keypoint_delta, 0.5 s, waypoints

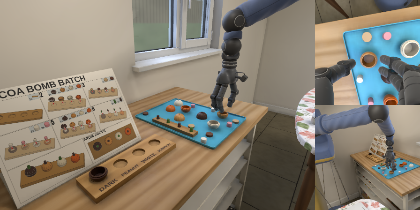R 307 345 847, 1 100 0, -81 1 -58, 56, tips 0 -40 177, 15 38 178, -15 39 178. Base. Camera 415, -1 37 93, 100 1 0

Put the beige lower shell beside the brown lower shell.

R496530501504499502497499497t500501500i500500500m500501500 B500500500
